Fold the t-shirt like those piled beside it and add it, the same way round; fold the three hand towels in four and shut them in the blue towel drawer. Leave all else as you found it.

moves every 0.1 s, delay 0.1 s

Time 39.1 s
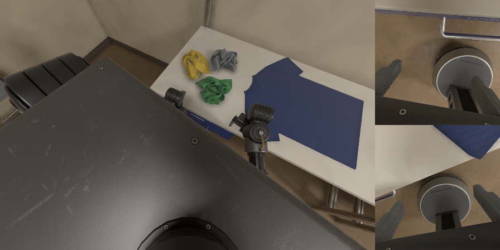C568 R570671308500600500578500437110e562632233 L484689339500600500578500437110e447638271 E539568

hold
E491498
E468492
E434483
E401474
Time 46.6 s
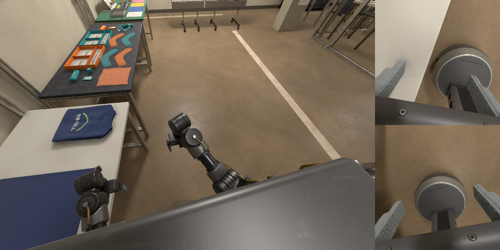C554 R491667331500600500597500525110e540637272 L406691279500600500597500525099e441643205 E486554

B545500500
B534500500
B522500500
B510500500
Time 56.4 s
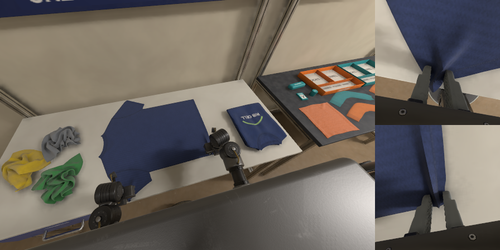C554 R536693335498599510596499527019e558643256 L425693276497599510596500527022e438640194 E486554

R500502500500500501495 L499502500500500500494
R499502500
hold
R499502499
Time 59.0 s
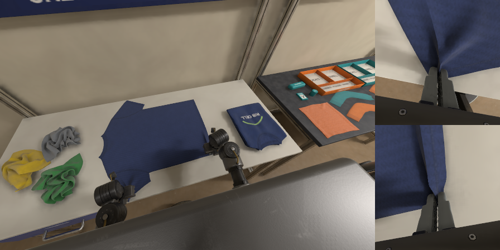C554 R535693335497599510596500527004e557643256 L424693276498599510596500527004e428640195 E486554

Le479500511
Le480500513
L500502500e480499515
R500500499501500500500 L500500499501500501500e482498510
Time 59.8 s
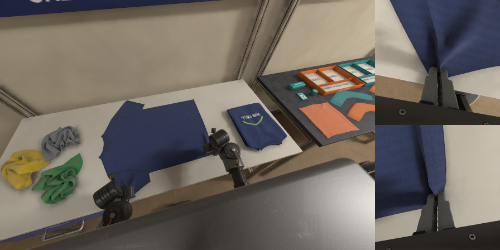C554 R534692334496599512596500527004e558643254 L425691275497599513596500527004e415639200 E486554

R500487486506500502500 L505486487509500502500e483489477
R501489483505500501500 L506489484509500503500e476488478
R503491480505500501500 L507492482510501503500e470485485
R504494480504500501500 L506494482508501502500e478488489
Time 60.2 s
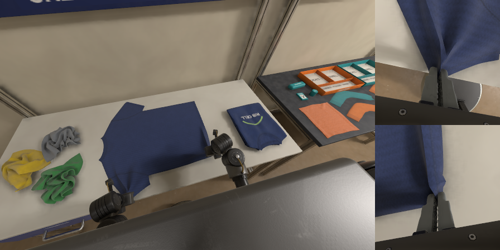C554 R534687330494598520596500527004e561643246 L426686271493597524596500527004e407635193 E486554

R503496484503500501500 L505496485506500501500e493494488
R502498490502500501500 L503498490e503497489
hold
hold
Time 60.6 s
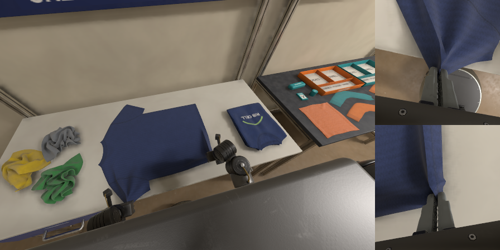C554 R535684324493597525596500527004e565642239 L428684265491594533596500527004e402632188 E486554

hold
hold
hold
B494500500
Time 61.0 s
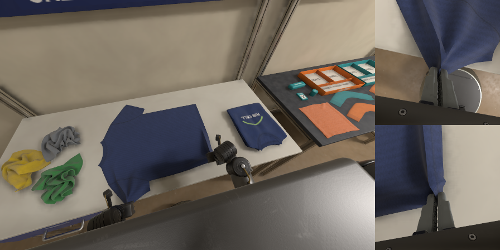C554 R536685323493597525596500527004e565642237 L428685265491594533596500527004e402632187 E486554

B482500500
B466500500
B453500501
B445500501
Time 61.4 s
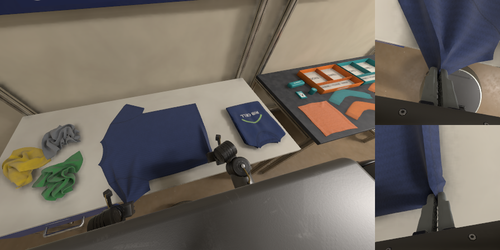C554 R536685322493597524596500527004e565642235 L429685264491594532596500527004e403632185 E486554

B444500500
B451500500
L499501503500500500500 B462500500
B477500500
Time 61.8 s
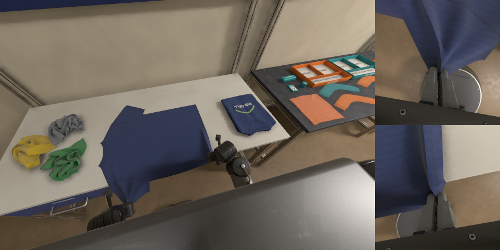C554 R535684324493596525596500527004e564642239 L428684266491594533596500527004e402632189 E486554

hold
hold
hold
hold
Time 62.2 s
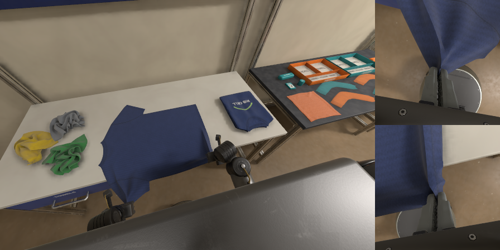C554 R536685323493597525596500527004e565642238 L428685265491594533596500527004e402631188 E486554

hold
hold
hold
hold
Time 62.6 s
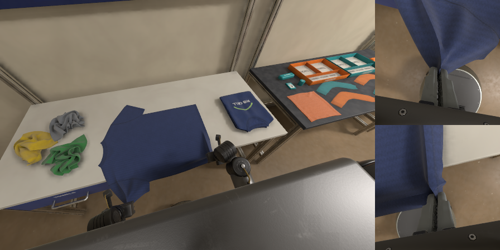C554 R535685323493597525596500527004e564642238 L428685265491594533596500527004e402632188 E486554

hold
hold
hold
hold
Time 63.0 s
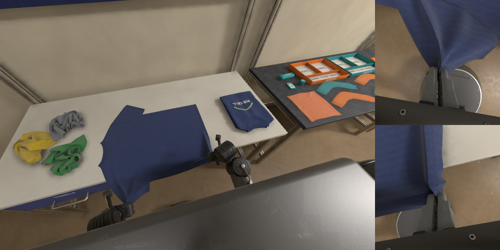C554 R536685323493597525596500527004e565642238 L428685265491594533596500527004e402631187 E486554

hold
hold
hold
hold
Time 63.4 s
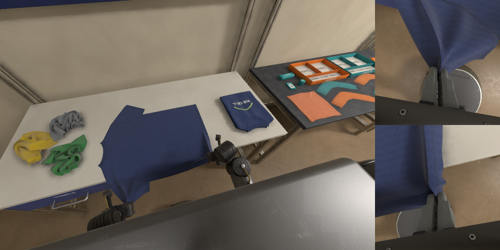C554 R536685323493597525596500527004e565642238 L428685265491594533596500527004e402631187 E486554

hold
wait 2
Le504500497
Le511501492
Le517502489
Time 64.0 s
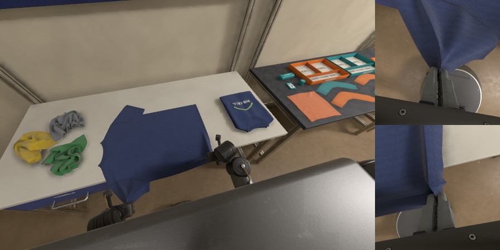C554 R536685323493597525596500527004e565642238 L428685265491594533596500527004e402631187 E486554

Le519502488
R500499500 L500499501501500501500e516501490
R500498501 L499497503502500501500e511500492
R500497503 L498495507504500501500e505500496
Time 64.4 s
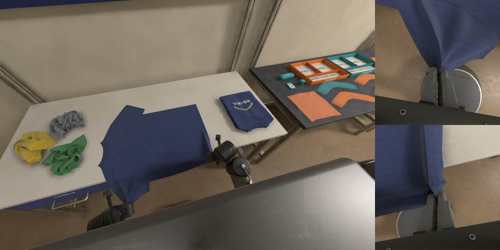C554 R535685323493597525596500527004e564642238 L428685265491594533596500527004e409632183 E486554

R500496504 L498492510506500501500e501500498
R499495506 L496489514508500502500e499500500
R499493507 L496486517509500503500e498500502
R499493508 L495485520510500503500e497500504
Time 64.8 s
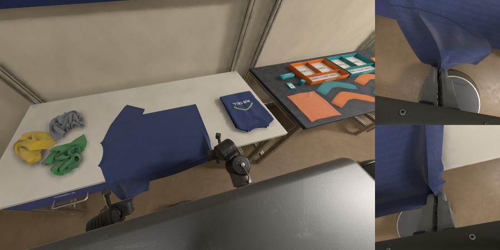C554 R535683325493597525596500527004e562643239 L427681269489591541596500527004e410632182 E486554

R499493509 L495484522511500503500e497501505
R498493510 L494483524511500503500e496502506
R497493511 L494482525510500503500e497502509
R497493511 L493482526509500502500e498503511
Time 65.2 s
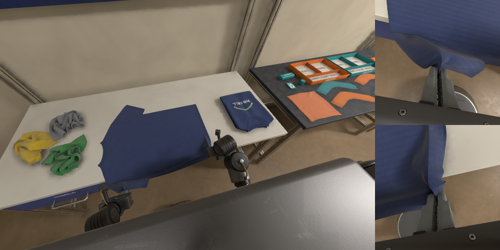C554 R535680329493597525596500527004e559643242 L425675278485584553596500527004e409633184 E486554

R497493512 L493481527508500502500e501505514
R497492513 L493478529507500502500e508510519
R496491514499500500500 L493475530505500501500e518513525
R497492515 L492474533504500501500e529516531
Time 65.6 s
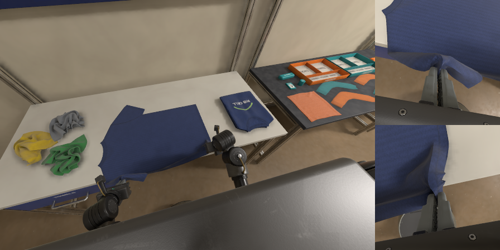C554 R533677333493597525596500527004e556643247 L422667289483577561596500527004e409635189 E486554

R496492516 L490474535503500501500e546517533
R496493517500500499500 L490476536503500501500e553516537
R496494517 L490479536503499501500e544512541
R496495517499500500500 L490484536504499501500e510506538
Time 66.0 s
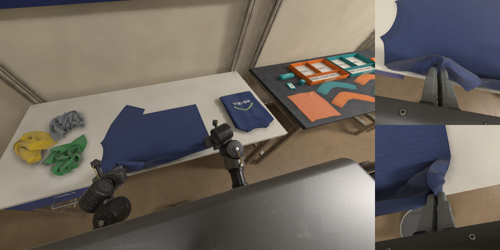C554 R532674340494597524596500527004e553643254 L418657302483575564596500526004e424641202 E486554

R496497515 L490490534e484501531
R495499511499500500500 L491497525500500500500e484500528
R496499508499500499500 L494499517498500500500e496500531
R499500506498500499500 L498500514497501499500e501499536
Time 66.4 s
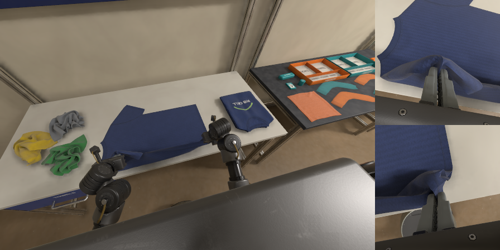C554 R530673345494597523596500527004e552642260 L415654314481573566596500527004e425643215 E486554

R501501506498500499500 L504498519497502499500e461491538
R500502507497500500500 L499502518496501499500e421479535
R496503510496500499500 L489508520493499499500e448485527
R494503513495500499500 L483511525490499497500e502497524
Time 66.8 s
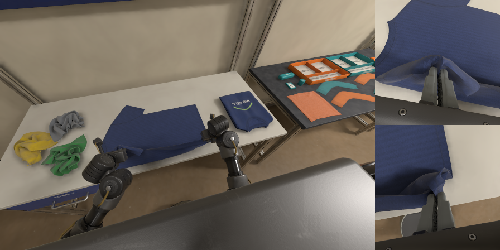C554 R529674347494598519596500527004e550642264 L414654320482576563596501526004e410640229 E486554

R495505515495500498500 L489511532489500496500e540506527
R500507516494500499500 L493512534489500497500e540502534
R499508515494500499500 L494514534490500498500
R496508514494500499500 L491515533490500497500
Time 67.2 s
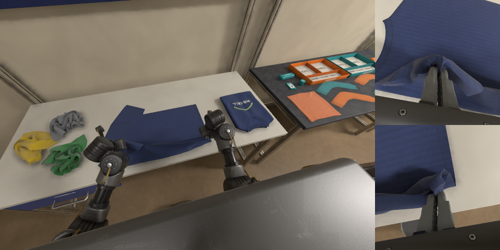C554 R528676353496599512596500527004e549640273 L410659333486585551596500527004e417639240 E486554

R494507512495500498500 L489516529490500497500
R496507511494500498500 L491516526489499497500
R498508510494500498500 L494518522488500497500
R499509510493500498500 L495519522488500497500
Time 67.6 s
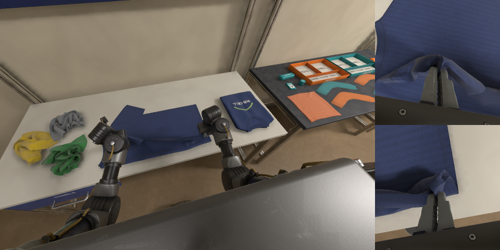C554 R527679358499600504596500527004e549637282 L407665344489592538596500527004e426635255 E486554

R499510509493500498500 L495522521488500497500
R498510508493500499500 L494524520488500497500
R497510507494500499500 L494526517488500497500
R498510507494500498500 L495526515488500497500
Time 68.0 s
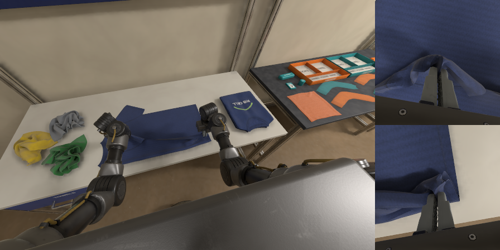C554 R526683361501600494596500527004e547634289 L404674352494597522596500527004e430628270 E486554

R499509505495500498500 L497524511490500498500
R500508504496500499500 L499520509492500498500
R500506502497500500500 L499514505495500498500
R500503501498500500500 L499508503497500499500
